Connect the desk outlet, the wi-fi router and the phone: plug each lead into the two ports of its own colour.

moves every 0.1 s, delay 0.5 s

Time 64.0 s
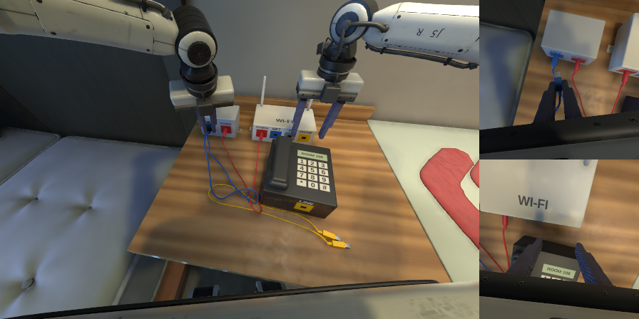C550 R549587342500600500598500482069e602517289 L475583345492594533598500522014e419499284 E496550

R494502491500497500500
R493501489500495500500
R491500485499494500500
R492499485498495500500
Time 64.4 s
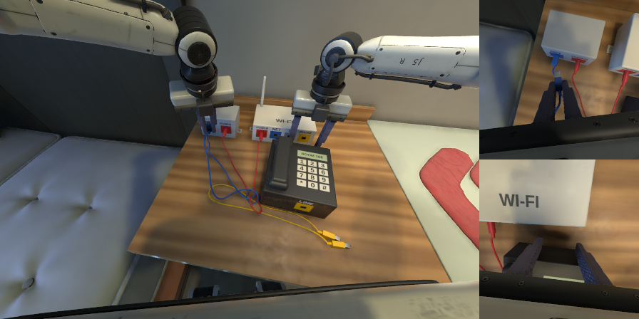C550 R548598340500600500597500475069e602520289 L475583345492594533598500522014e419499284 E496550

R494498487498495500500
R498487495
R499475498
R499462500
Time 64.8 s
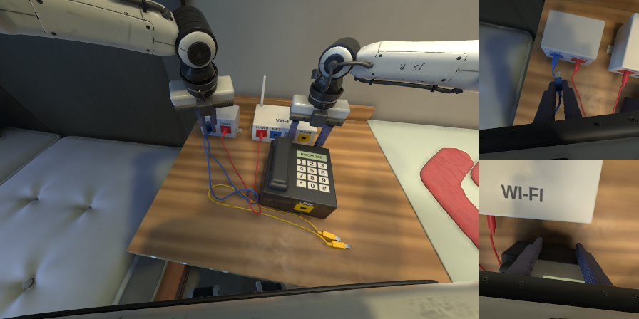C550 R547599338500600501598500478070e603521288 L475583345492594533598500522014e419499283 E496550

R499455501
R499462501
R500476501
R500489501500500500500
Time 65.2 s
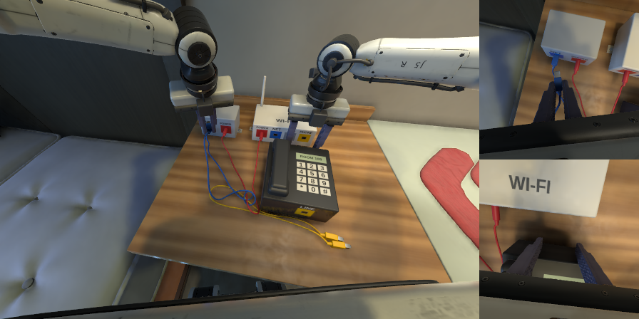C550 R545596336501600500598500481070e603520289 L475583345492594533598500522014e419499284 E496550

R500496500
hold
hold
B500500499
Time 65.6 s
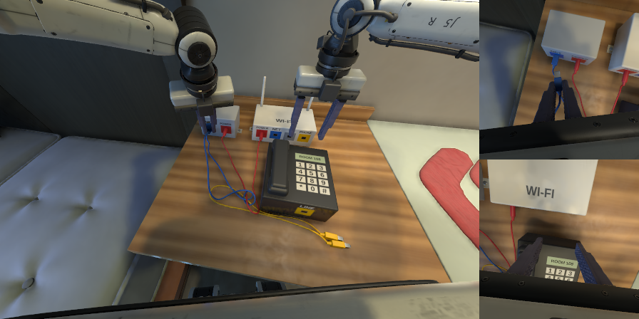C550 R545580337500600500598500483069e602514288 L475583346492594534598500522014e420499284 E496550

B500500491
B500500476
R502501500 L501500500 B500500460
L502500500 B500500447
B500500438
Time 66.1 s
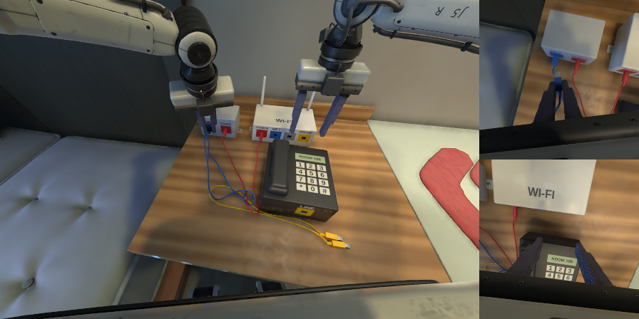C550 R545578337500600500598500482069e602513287 L475583345492594533598500522014e419499284 E496550

B500500434
B500500435
B500500441
B500500451
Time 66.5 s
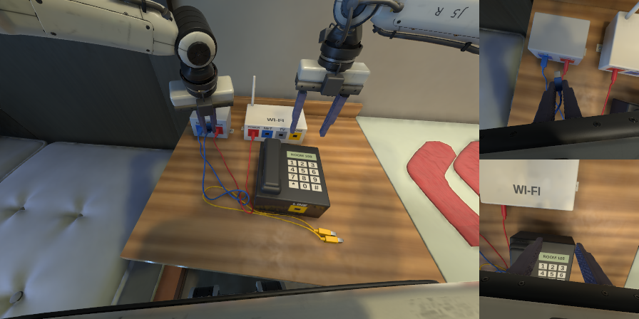C550 R545578337500600500598500482069e602513287 L475583345492594533598500522014e420499284 E496550

B500500465
B500500481
L499500500
R498499500 L498500500
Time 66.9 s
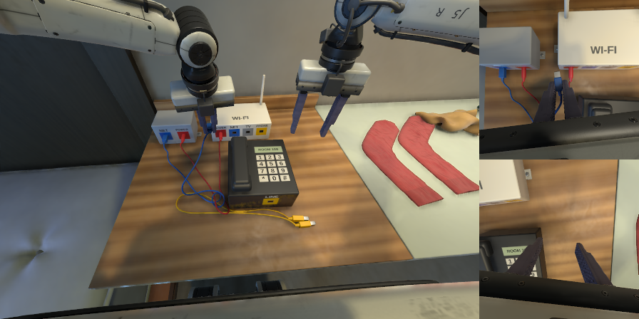C550 R546578337500600500598500482069e602513287 L475583345492594533598501522014e420499284 E496550

hold
R500500500
hold
hold
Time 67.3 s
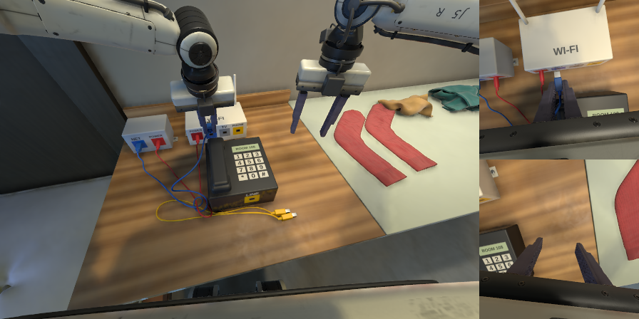C550 R545578337500600500598500482069e602513287 L475583345492594533598501522014e420499284 E496550

hold
hold
hold
R499501495500495500460 L500503500
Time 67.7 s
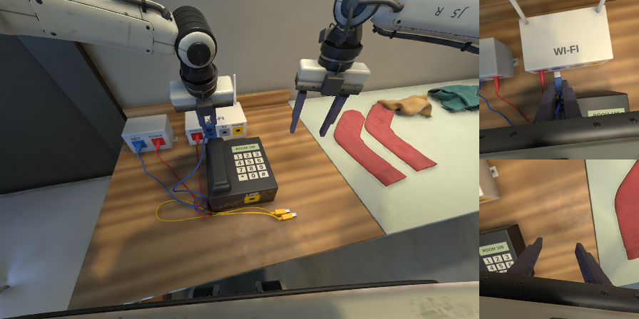C550 R545578337500600500598500482069e602513287 L475583345492594534598500522014e419499284 E496550

R497502490500488500460 L500507501
R495505482500478500460 L501513502
R493507474500470500500 L501518503
R491508468500464500500 L501520502
R490508465499460500473 L500520502
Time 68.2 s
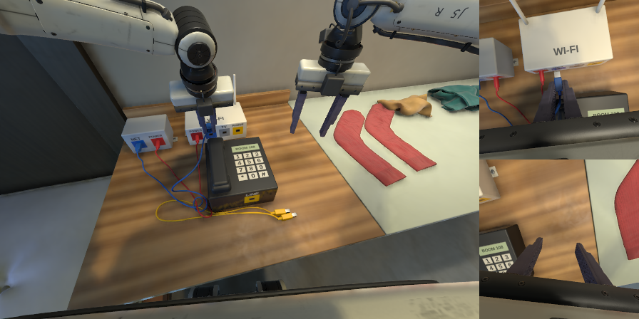C550 R545578336500600500599500483069e602513287 L475583346492594534598500522014e419499284 E496550

R491509464499459500500e507503495 L500519501500501499500
R491509464499459500500 L500516501
R490509464499459500500 L500511500500500500500e503502502
R490509464499459500500 L500507500
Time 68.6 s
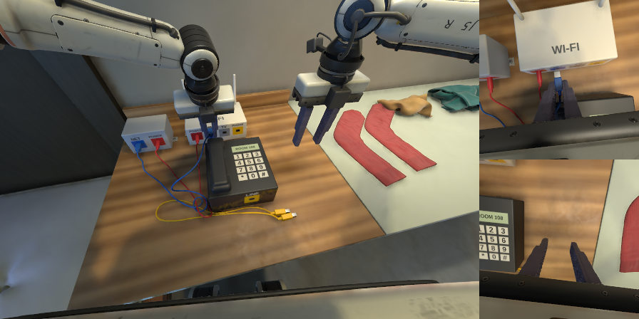C550 R543580327500600501598500521036e605515286 L475590346492594533598500522014e420502286 E496550

R491509465499459501500 L500503500
R491509465499459501500
R491511467499462500500
R492513472499467500500e494503505
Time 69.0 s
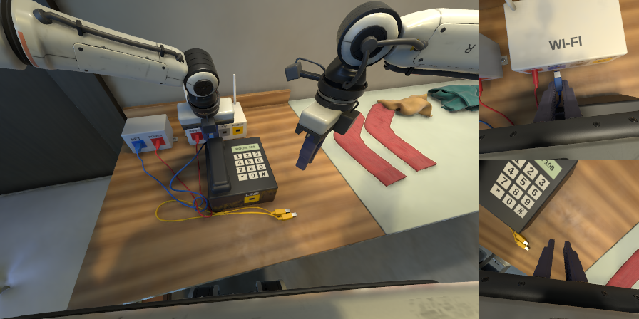C550 R538584311501600501566499575020e608516284 L475597347493594533598500521014e420506288 E496550

R494515480499477500500
R497515488500486500500
R499512494500493500500
R499509498
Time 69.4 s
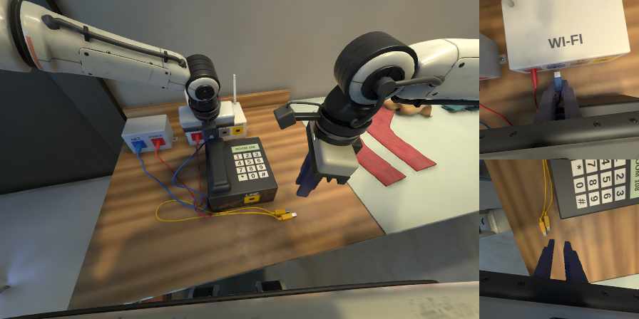C550 R534589295500600501509499600020e609519284 L475599347493594533598500521014e421506288 E496550

hold
hold
R501500500
hold
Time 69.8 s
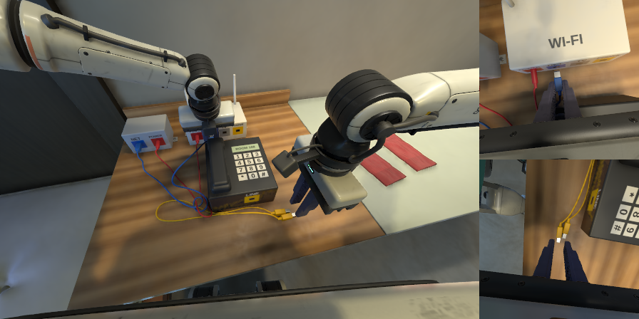C550 R532595287500600501477500597020e607521286 L475598347493594533598500521014e421506288 E496550

hold
L500500502
L499500505
L499500506
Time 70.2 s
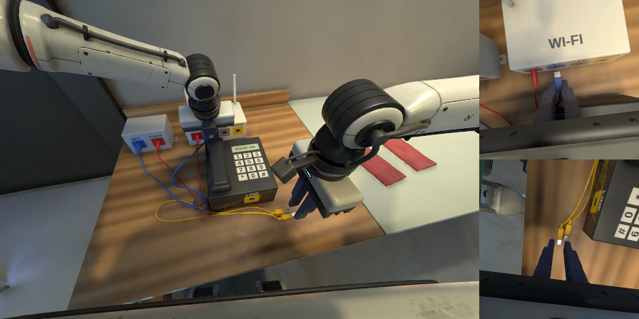C550 R532596287500600500477500597020e607522286 L475598347493594533598500521014e421506288 E496550

L499500506
L498500507
L498500508
L498500511501500500500
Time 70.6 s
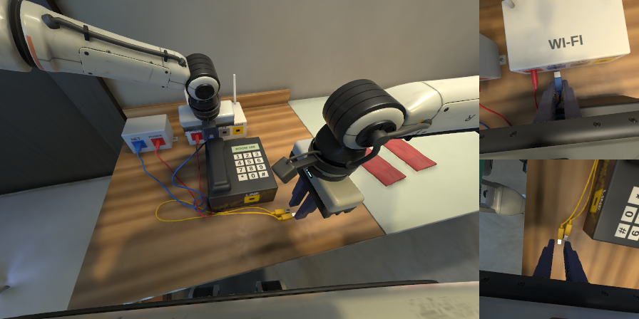C550 R532597287500600500477500597020e607522286 L475598348493594533598500521014e421506288 E496550

L497500513
L497499513503500501500
L497499515
L497499515
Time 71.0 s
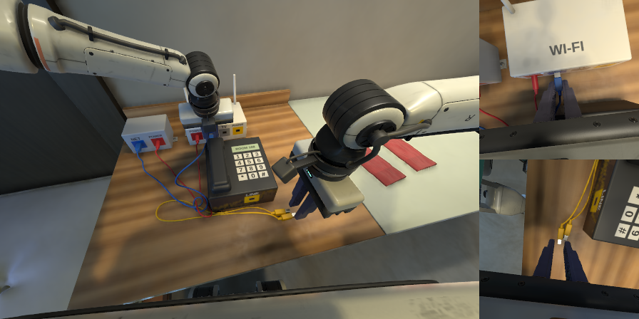C550 R532596287500600500477500597020e607522286 L474599350493594533598500521014e421507289 E496550

hold
hold
L498499508
L499499505502500499500
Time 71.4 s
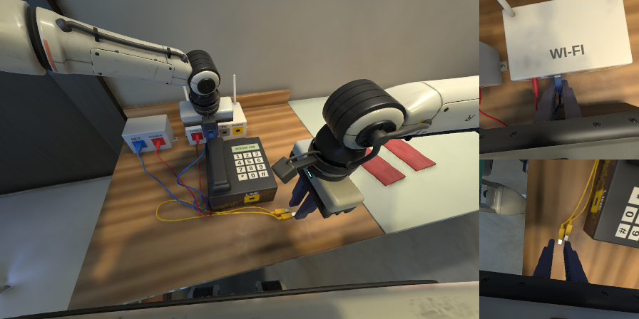C550 R532596288500600500477500597020e607522287 L474599352492594533598501521014e422509290 E496550

L500500502
L500500499501500500500
L500500499500500500500
R500501500500500500497
R504503501
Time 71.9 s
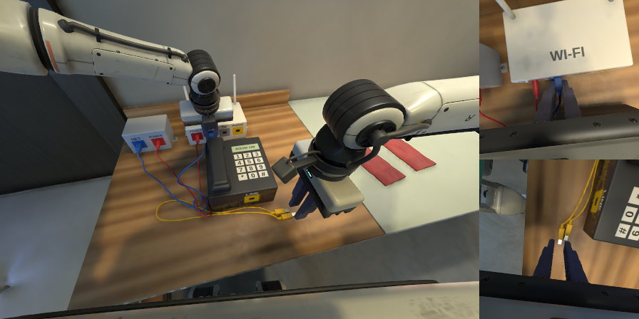C550 R532596287500600500477500597020e607522287 L474599353492594533598501521014e422509290 E496550

R508506502
R510512503500501500500
R508516502
R503517501
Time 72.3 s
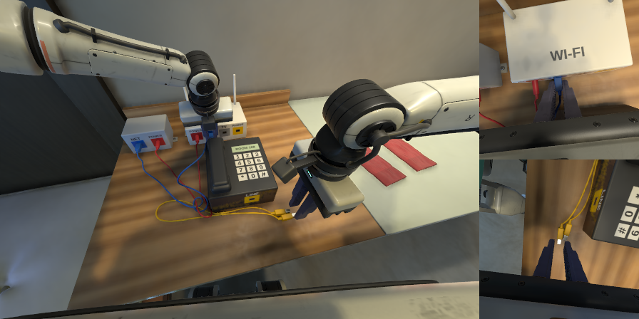C550 R532597287500600500477500597020e607522286 L474599352492594534598500521014e421508289 E496550

R498515500
R495509498
R493503498
R492501498
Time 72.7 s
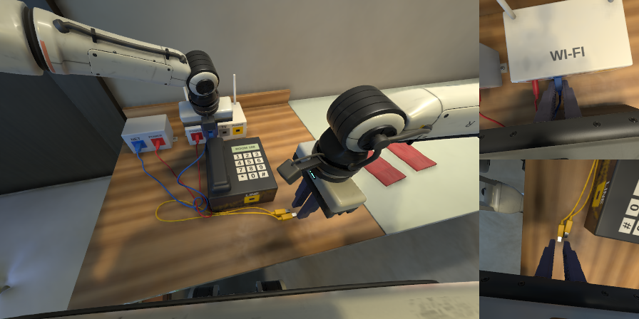C550 R535600288500600500478500597017e610524284 L474599352493594534598500521014e421509289 E496550

R493501499
hold
R499501500500500500483 L500500498500500500510
hold
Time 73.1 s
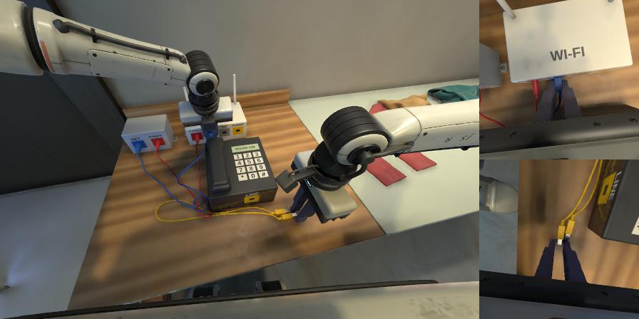C550 R535606288500600500478500598017e609528285 L474599352493594534598500521014e421509289 E496550

hold
L500499500
hold
hold
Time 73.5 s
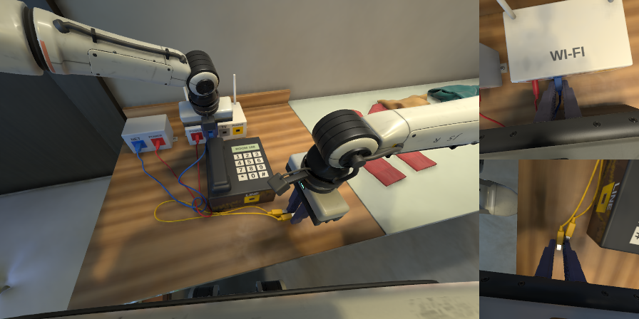C550 R532606288500600500478500598017e606528288 L474599352493594534598500521014e421509289 E496550

R500499500 L500499500
R500495500 L501496498e501494498
R500489500500499501500 L501490496
R502483501500496503500 L502481493
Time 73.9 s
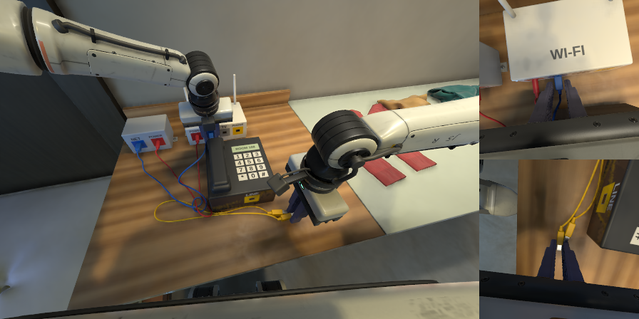C550 R532606288500600500478500598012e606528288 L474599352493594534598500521024e421508289 E496550

R505479503501491505500 L502473491499501499505
R509479507504484508500e529497472 L504465491499502497500
R512481510506477512500e537503460 L506461490498503494500e487485488
R514483511509472514500e540511449 L513463486497505490500e483489488
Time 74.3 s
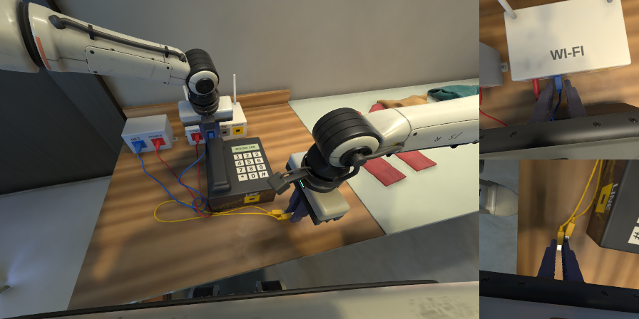C550 R532605288500600500478500597012e606528288 L474597351493594534598500521024e422508289 E496550

R516485512512469515500e538516442 L523470480496507487500e482496491
R516486513514468515500e531517439 L534482472496508485500e484502495
R516486514516469514500 L542491465496508484500e487505498
R516487513517472513500 L547497461496509483500e490507500
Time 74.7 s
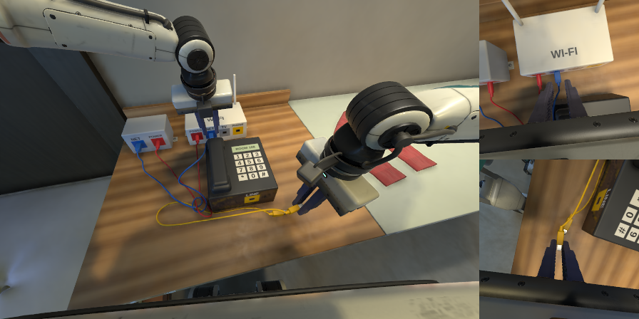C550 R535596290489599503460493591012e615525280 L476584347497594533598497519029e419502285 E496550

R514488511517476511500 L548499460496509483500e493508501
R510491508513483507500 L549499459497508483500
R506494505508489504500 L549498459498508482500
R503497502504494502500 L548497460498508482500e499512506
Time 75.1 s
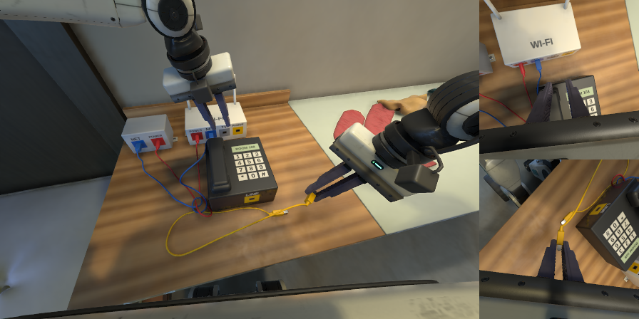C550 R542589295463592510429465561012e631532255 L488573337519594527597478509029e411499281 E496550

L548498460499508482500e504510507
L547499460499508482500e507510508
R500501500 L543502463499507482500
L535509471500506483500
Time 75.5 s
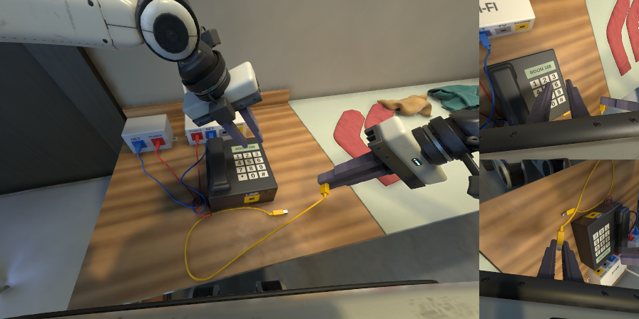C550 R547584300446583515422444527012e636536236 L509572319546587519589454499029e408502282 E496550

L525514479500506485500
L514516487500505489500
L505514494500503493500
L501508499e498511502
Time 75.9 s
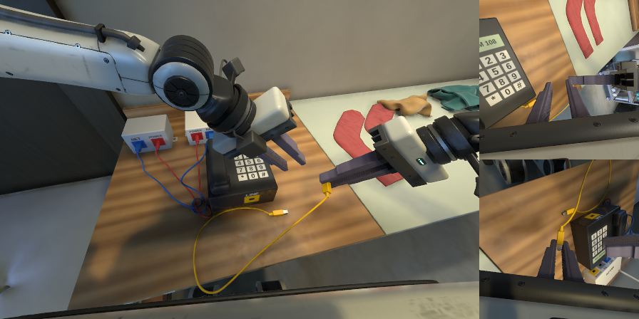C550 R548584300445582516421443523012e636536235 L530571302569571511572432490029e410507285 E496550

Le500501500
hold
hold
L505504500501499500500
